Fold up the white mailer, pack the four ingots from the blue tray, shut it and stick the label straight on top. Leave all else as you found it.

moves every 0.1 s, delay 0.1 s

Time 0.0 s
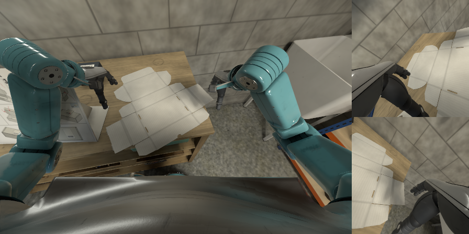C560 R539586326500600500499500600096t515488623i521606624m504606625e592583279 L437582323500600500501500400096t515512623i521394624m504394625e400586265 E500560

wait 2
R500501500 L500501500
Re502496494 Le499496493
Re503493491 Le499493490
Re504491489 Le499492487
Re504491489 Le499492486
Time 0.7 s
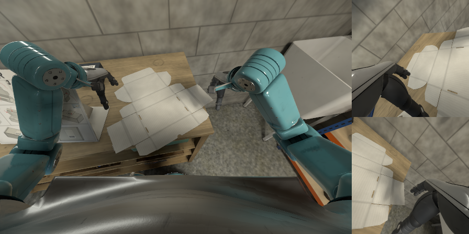C560 R539589327500600500499500600096t515488623i521606624m504606625e592584278 L437584323500600500501500400096t515512623i521394624m504394625e400587264 E500560

Re504489487 L500501501e499489485
R500501500e504487486 Le499488484
Re504486485 Le500486483
Re503485485 Le500485482
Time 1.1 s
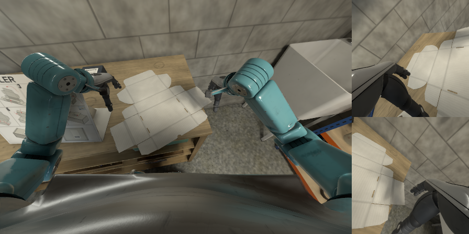C560 R539596329500600500499500600096t515488623i521606624m504606625e594586275 L437591326500600500501500400096t515512623i521394624m504394625e399589260 E500560

Re503483486 Le500484483
Re503483487 Le500484484
Re502484487 Le500484485
Re501484488 Le501484485
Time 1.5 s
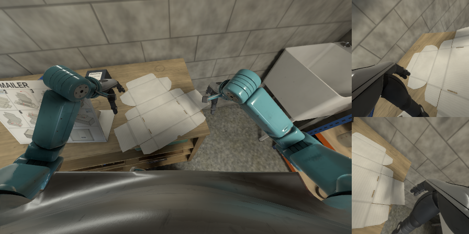C560 R539605331500600500499500600096t515488623i521606624m504606625e595588272 L437600328500600500501500400096t515512623i521394624m504394625e399591256 E500560

Re501483488 Le501484486
Re501483489 Le502483487
Re501483490 L500500499e502484488
R500499500e500485491 Le501485490
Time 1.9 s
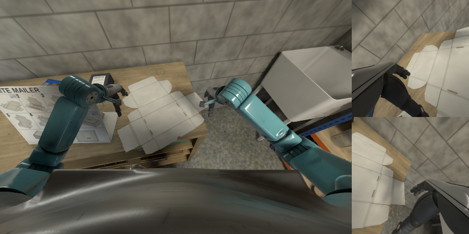C560 R539614334500600500499500600096t515488623i521606624m504606625e595590269 L437609331500600500501500400096t515512623i521394624m504394625e400593253 E500560

R500499500e500488493 L500499500e501487492
Re500490494 Le501490494
Re500492496 Le501492496
hold
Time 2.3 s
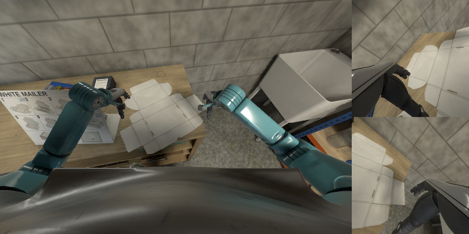C560 R539620335500600500499500600096t515488623i521606624m504606625e595591267 L437616332500600500501500400096t515512623i521394624m504394625e401595250 E500560

R500499500
hold
hold
hold
hold
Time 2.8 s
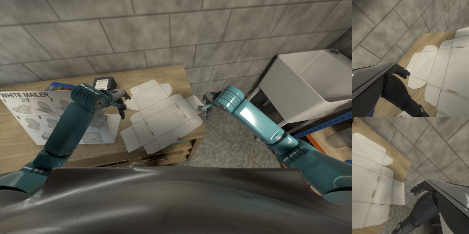C560 R539622335500600500499500600096t515488623i521606624m504606625e595591267 L437617332500600500501500400096t515512623i521394624m504394625e401595250 E500560

L505515484
L510529470
L508522475
L503507491
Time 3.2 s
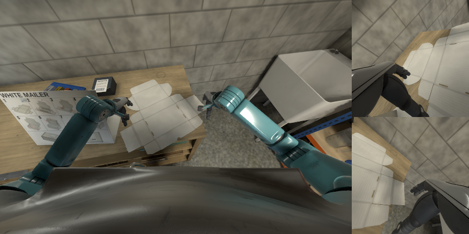C560 R539621335500600500499500600096t515488623i521606624m504606625e596591267 L440624324500600500501500400096t515512623i521394624m504394625e401596243 E500560

L500501500
hold
B500500501
B500496507
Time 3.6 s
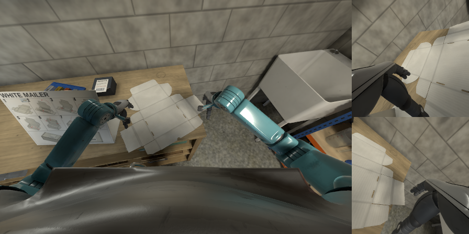C560 R539621335500600500499500600096t515488623i521606624m504606625e596591267 L440625324500600500501500400096t515512623i521394624m504394625e401597240 E500560

B501488520
B503480534
B504473546
B505467556
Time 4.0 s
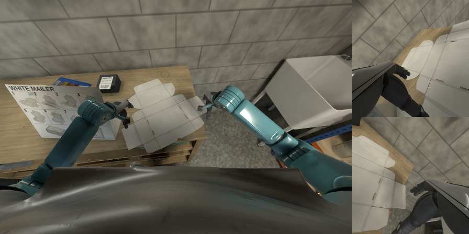C560 R539621335500600500499500600096t515488623i521606624m504606625e595591265 L440625324500600500501500400096t515512623i521394624m504394625e400597242 E500560

B506462564
B507459570
B508458572
B507459571
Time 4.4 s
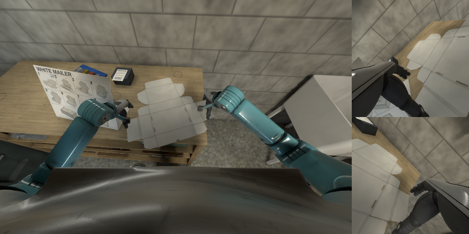C560 R539621335500600500499500600096t515488623i521606624m504606625e594591264 L440625324500600500501500400096t515512623i521394624m504394625e399597243 E500560

B507461568
B506465562
B505470552
B503476541
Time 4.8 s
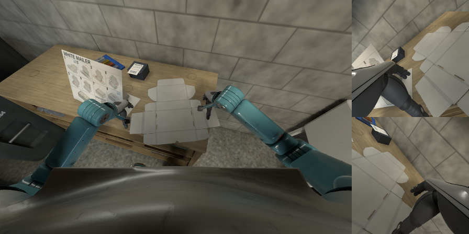C560 R538621335500600500499500600096t515488623i521606624m504606625e594591265 L440625324500600500501500400096t515512623i521394624m504394625e399597242 E500560

B502483529
B501491516
hold
hold
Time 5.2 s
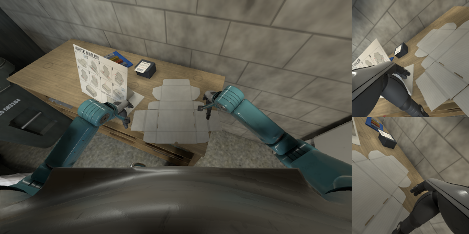C560 R538621335500600500499500600096t515488623i521606624m504606625e595591267 L440625324500600500501500400096t515512623i521394624m504394625e400597241 E500560

hold
hold
R501500500
hold
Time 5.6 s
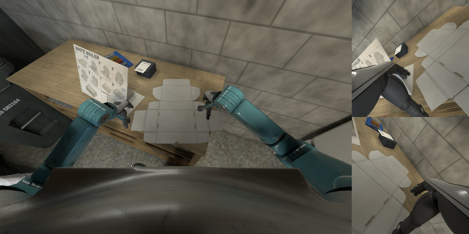C560 R539621335500600500499500600096t515488623i521606624m504606625e595591267 L440625324500600500501500400096t515512623i521394624m504394625e401597241 E500560

hold
R506513509499500499500t500502501i500498501m500497500 L505512514499500500500t500498501i500502501m500503500
R513527517t500508501i500492501m500492500 L509524528499500501500t500492501i500508501m500508500
R516534522498500499500t500511501i500489501m500488500 L512529534498500502500t500489501i500511501m500512500
R516533521t500512500i500488500m500488500 L512528534t500488500i500512500m500512500
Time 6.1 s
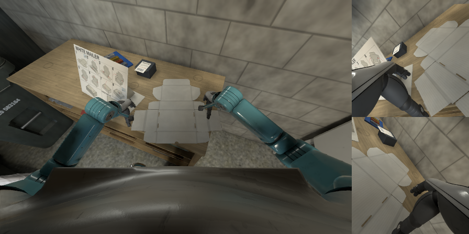C560 R541627339501600499499501600096t515491624i521602625m504603625e596591267 L442630329500600499501499400096t515509624i521398625m504397625e404598245 E500560

R515532521499500499500t500505501i500498500m500499500 L511528533499500501500t500492501i500504501m500502500
R515532520499500499500t500515501i500491501m500496500 L511528533499500501500t500499500i500501500m500501500
R515532521499500499500t500503500i500499500m500499500 L512528534499500501500t500495500i500502500m500502500
R514530520499501499500t500511500i500492500m500495500 L511526532499500501500t500486500i500509500m500506500
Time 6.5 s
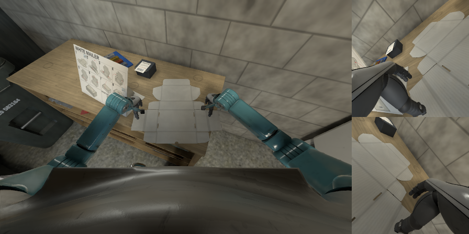C560 R548641348503600496499504600075t515503625i521592626m504595625e594592269 L446642344498600496501496400077t515498625i521407626m504405625e414600256 E500560

R509519512t500495499i500502499m500498500 L507517519t500499500i500501500m500503500
R502506504500500500500 L503506507
hold
hold
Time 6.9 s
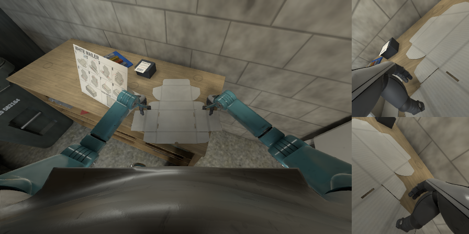C560 R551649353503600495499505600069t515506625i521589625m504591625e591592271 L449649352497600495501495400069t515494625i521410626m504410625e420599264 E500560

R500501500 L500501500
R501503500 L499503500
R500504499 L499504500t500501500
R500505499 L500505500
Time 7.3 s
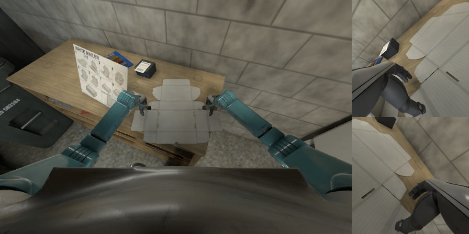C560 R551650353503600495499505600072t515503624i521591625m504591625e591592271 L449650352497600495501495400072t515496625i521409626m504410625e421599264 E500560

R500506500 L501505500
R500506501 L500506500
R499505500 L500506500
R499505500 L500505500
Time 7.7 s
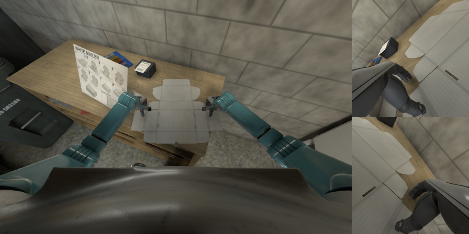C560 R552652353503600495499505600072t515503624i521591625m504591625e590592270 L449652352497600495502495400073t515497625i521409626m504410625e421599263 E500560

R500505500 L500505500
R500505500 L500505500
R500500500 L500500500
hold
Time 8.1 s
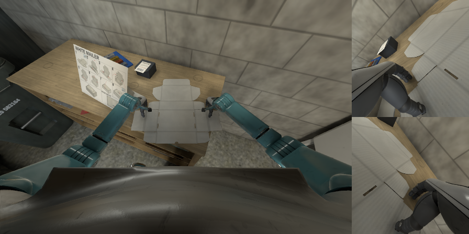C560 R551654353503600495499505600072t515503624i521590625m504590625e589593271 L449654353497600496501496400072t515497625i521410626m504410625e422599264 E500560

hold
hold
Li500500499
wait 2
L500501499499501500500
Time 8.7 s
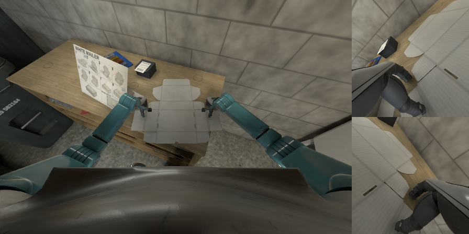C560 R551654353503600495499505600072t515503624i521591625m504590625e589593270 L449654352497600495501495400072t515497625i521410625m504410625e421599263 E500560

R500501499 L500502499
R498502499 L502502499
R494502499 L505502499
R491501500 L509502500
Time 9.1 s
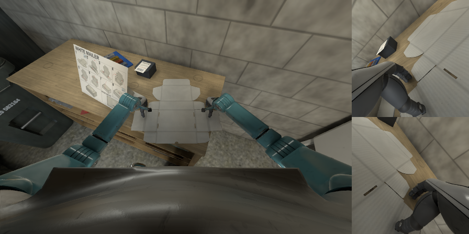C560 R551654353503600495500505600072t515503624i521591625m504591625e589593270 L449654352497600495501495400073t515497625i521409625m504409625e421599264 E500560

R491501500 L510502500
R492500500 L508500499i500500501
R493497500 L507498499
R495495500500499505500 L505496500499501495500i502500501
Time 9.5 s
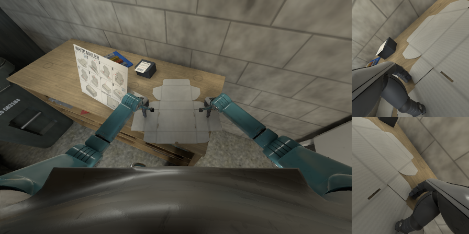C560 R548654353504600495500505600072t515503624i519591625m504591625e587593271 L452653352496600495501495400073t515497625i519409625m504409625e423599264 E500560

R497494500500499511500 L504495500500501488500
R498495499500499516500i503500501 L502495500500501483500i503500500
R498495500500498519500 L502495499500502481500
R497493500500498518500i505500501 L503493500500502483500i506500500
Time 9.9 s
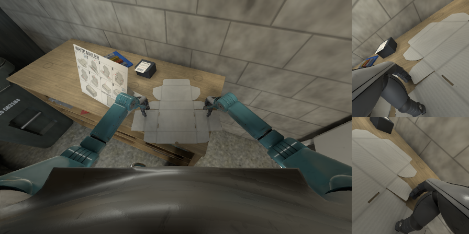C560 R549652353488599495500505600073t515503624i517591625m504591625e591593269 L452652352513599494501494400073t515497625i517409625m504409625e421599263 E500560

R495490500501499513500i506499500 L506491500501501487500
R492489500501499508500i507499500 L509488500501501492500i507501500
R489488499500498504500i507499500 L512487499500502496500i507500500
R486487499499497503500 L514487499499503497500i506500500
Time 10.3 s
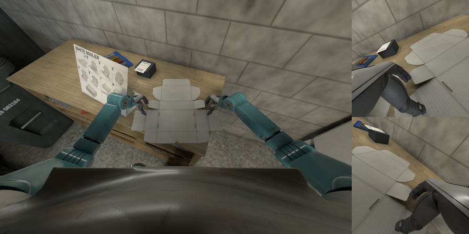C560 R548647353474596496500504600073t515503624i518591625m504591625e595592267 L452647353527596496501495400073t515497625i518409625m504409625e417599261 E500560

R483487499499497504500 L516488499499503496500i506501501
R481490499499498507500i507499501 L519490499499502493500i507501501
R479494499499498509500i507499501 L521493499499502491500i507501501
R479499498498497511500 L523498498498503489500
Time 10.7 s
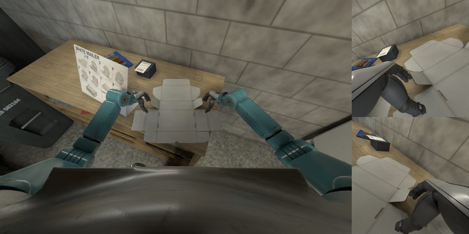C560 R543640354468595497500503600072t515503624i521590625m504591625e595592268 L457640353533594497501497400072t515497625i521410625m504409625e418599262 E500560

R478505498498497513500 L522505498497503487500
R479509499497498512500i503500500 L522510498497502488500i503500501
R478511498496499508500i499500500 L522512498497502492500i499500501
R476513499i496500500 L525513499i497501500
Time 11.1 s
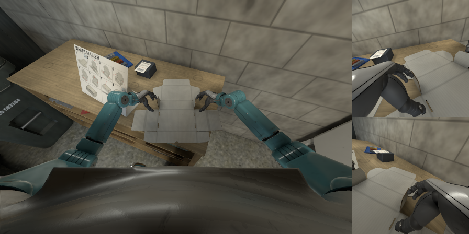C560 R534640353452588496497503600073t515503624i528591626m504591625e593593267 L466640352548588497498497400073t515497625i527409626m504409625e420600261 E500560

R472508501499499501500i496500500 L528507501i497501500
R473512499i497500500 L527511499499500500500i497500499
R476517500 L525516499i499500500e510499505
R481520500i498500500 L520520500i499500500e502497507
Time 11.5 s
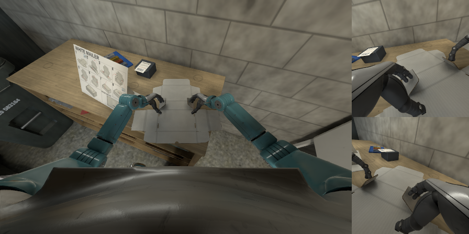C560 R523645353450587494496505600073t515503624i523591626m504591625e585596268 L477644352550587495497495400073t515497625i523410626m504409625e427601262 E500560

R486519500 L513520500i498500500e498496507
R492514500 L507515499e499497505
R497507500i499500500
hold
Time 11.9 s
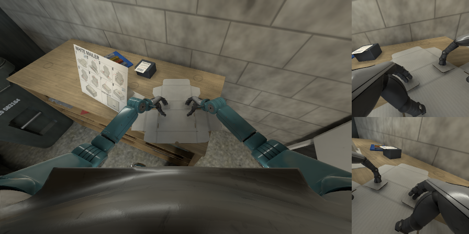C560 R518651353450587495497504600072t515503624i522591625m504589625e579597269 L482651353549587496498496400072t515497625i521410626m504410625e427600265 E500560

Rm500502501
Lm500498501
R499489498m500503501 L501490499
R499467498 L501468499
R505456494499500499500 L495456494499500501500m500499501
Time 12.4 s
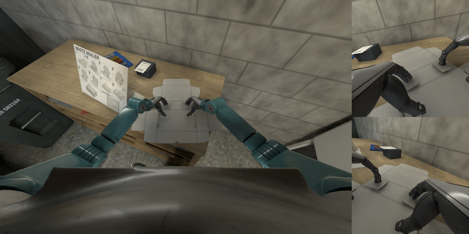C560 R518649352451587495497504600073t515503624i521591625m504591625e580597269 L482649352549587495498496400073t515497625i521410626m504409625e427600265 E500560

R513464484500500495500e523495494 L487463483500500504500
R521480472500500492500m500499500 L479480472500500508500m500501500
R528493463499500489500 L471493463500500512500
R531503457499499487500 L468503457499501513500
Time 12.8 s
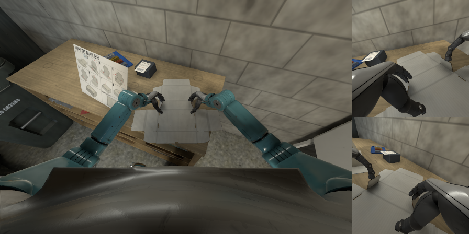C560 R523635346456590495497504600073t515503624i521591625m504592625e588596265 L477635346544590495498496400073t515497625i521410626m504408626e420600260 E500560

R530509454499499486500 L469509454499501513500
R528513453499500486500 L471513454500500514500
R527516453500500486500 L472515454500500514500
R526517453500500486500 L473517453499500514500
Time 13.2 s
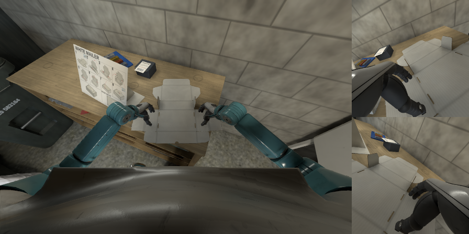C560 R537638328475597495498505600073t515503624i521591625m504591626e600595252 L464638327526596495499495400073t515497625i521410626m504409626e409601245 E500560

R526517452499500486500 L474517453499500514500e479491465
R523521454499500487500 L477520454499501514500
R518526456499499487500 L481526456500501514500
R511522468499499490500e503498481 L488522468500500510500
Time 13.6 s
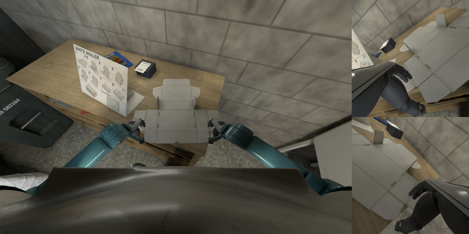C560 R549645308494600495499505600073t515503624i521591625m504591626e607593237 L452645307506600495500495400073t515497625i521410626m504409626e401597230 E500560

R505510485500500495500e501499493 L495510485
hold
hold
L500501500
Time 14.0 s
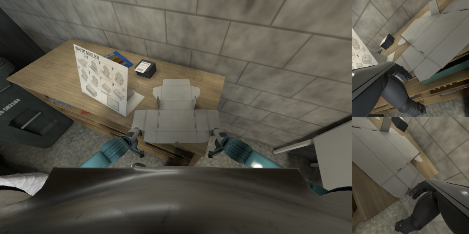C560 R552651299503600495499505600073t515503624i521591625m504591626e608592232 L449651298497600495500495400073t515497625i521410626m504409626e400596223 E500560

R500503500 L501503500
R501506501 L501506500
R501508502 L501507501
R500507502 L502507500
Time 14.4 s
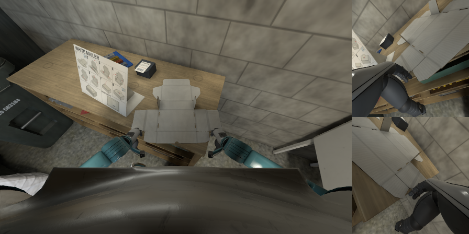C560 R552652300503600495499505600073t515503624i521591625m504591626e608592232 L449652299497600494500494400073t515497625i521410626m504409626e401597223 E500560

R496504501 L504504500500499501500
R493501500 L507502500
R491501500 L509500500500500500500
R489500500500499500500 L508499500
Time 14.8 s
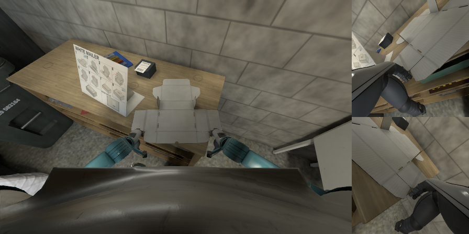C560 R551654300504600495500505600073t515503624i519590625m504591626e606593232 L451654299496600494501494400073t515497625i521410626m504409626e403598223 E500560

R489498499 L506497500
R490495499499498502500 L503496500500500499500i500499500
R492494500499498509500i505502500 L500496500500500493500
R497495500500498514500i505501500 L501496500500501486500
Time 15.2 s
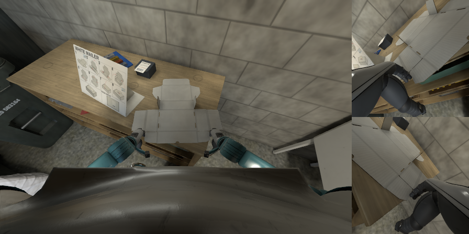C560 R549653300504600495500505600072t515503624i517590625m504591626e604595233 L453653299496600495502495400073t515497625i519410625m504409626e405599223 E500560

R499495499500498518500i506501500 L501495499500501482500
R498494499500498519500 L502494499500501481500
R496492500500498516500i507500500 L503492499500501484500
R494490499500498512500 L505490500500502489500i505501500
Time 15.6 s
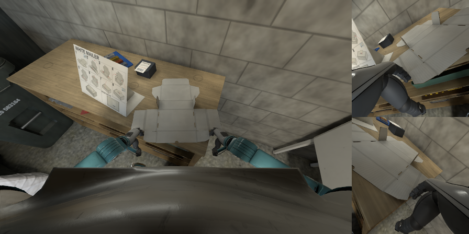C560 R549651300483598494499505600073t515503624i517591625m504591626e612589230 L453651299518598495501495400073t515497625i516409625m504409626e397594221 E500560

R491487499i508499501 L508488499500502494500i506501500
R488486499500498504500 L511487499500502496500i507501500
R485486499500498504500i508499501 L514487499499502496500
R483488498499498506500i509500501 L516488499499502494500i508501501
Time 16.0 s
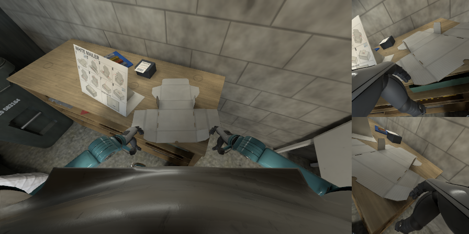C560 R548646301474596495499504600073t515503624i519591625m504591626e615586230 L454646299526596496501496400073t515497625i517409625m504409626e394592220 E500560

R480491498499497508500e500500505 L519490499499503492500i508501501
R479495498498497510500i508500500 L521495498498503490500i508501501
R479502498497497512500i506501500 L521501498497503488500i508501501
R479507498497498513500i505500500 L521507498497502487500
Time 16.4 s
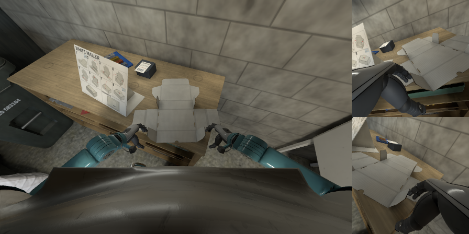C560 R542639301464593498499502600072t515503624i525590626m504591626e615586231 L460639300536593498501498400073t515497625i522410625m504409626e395592221 E500560

R479509498497498510500i501500501 L521510497496502490500i504501501
R478510498496499506500i497500501 L522512497496502494500i499502501
R474508501i496500500 L526509500498501497500i498502501
R473509500i497500500 L527509500i497501501
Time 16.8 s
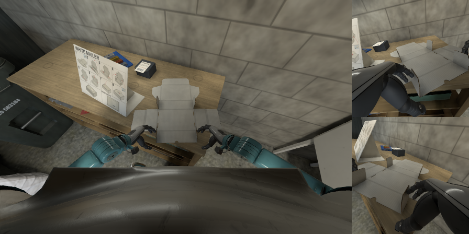C560 R532641300451587495497504600073t515503624i529590626m504591626e612589229 L469641299549587496498496400073t515497625i529410626m504409626e398594220 E500560

R474514499i497500500 L526514500i497500500
R477518500i497500500 L523518500i497500500
R483520500 L517520500i498499499
R489518500i497500500 L511518499i498499499e510505502
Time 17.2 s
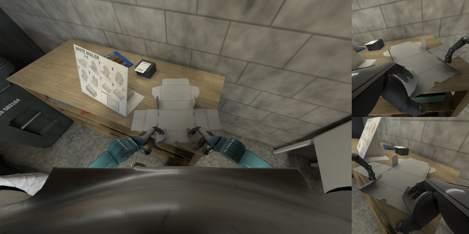C560 R521647300450587494496505600073t515503624i524591626m504591626e601597230 L480647299550586495498495400072t515497625i525411626m504409626e408601221 E500560

R494511499 L506511499i497499499
L502505499
hold
hold
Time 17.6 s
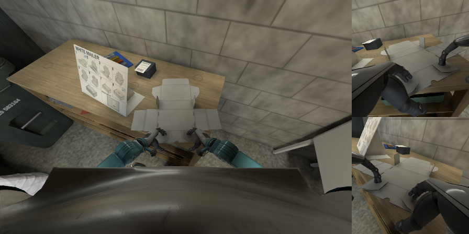C560 R519651300450587495497504600072t515503624i522591626m504590625e598599230 L483651300550587496498497400072t515497625i522410625m504410625e411602221 E500560

R500482499 L501482499
R501461500m500501501 L499462500
R510456504500499498500e517490513 L490456504499500502500
R520466507500499494500e520488516 L480466506499500506500
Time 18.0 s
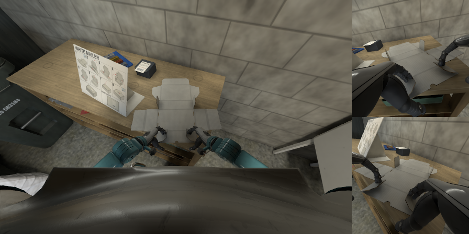C560 R519643300450587495497504600073t515503624i522591626m504591625e600598230 L483643299550587496498496400073t515497625i521410625m504409625e410601221 E500560

R533480511499500491500e523484515 L467480511500500510500
R542493514499500488500e524481513 L458493515500501512500
R546503515500500486500e523480510 L453503516500501513500
R547510515500500486500 L453510515500500514500
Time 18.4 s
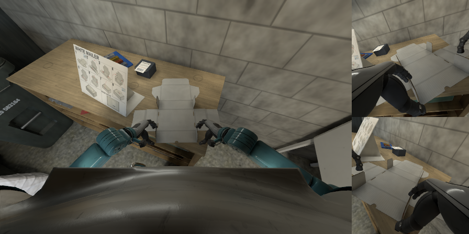C560 R532633304462592494497505600073t515503624i522591626m504591626e609592236 L470633303538592495499495400073t515497625i521410625m504409626e402598227 E500560

R547515514500500486500 L454515514500500514500
R547517514500500486500 L454517514500500514500
R546518514500500486500 L454518514500500514500
R545520514500500486500 L454520513500500514500
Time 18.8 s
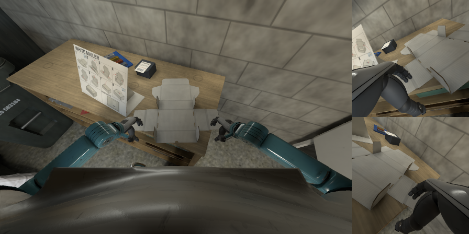C560 R553639310481598494498505600073t515503624i522591626m504591626e616584239 L449639309519598495499495400073t515497625i521410625m504409626e393592230 E500560

R542525512500500486500 L457525512500500514500
R537528509500500487500 L463528510500500513500
R522519505500500492500 L478518505500500508500
L492506501
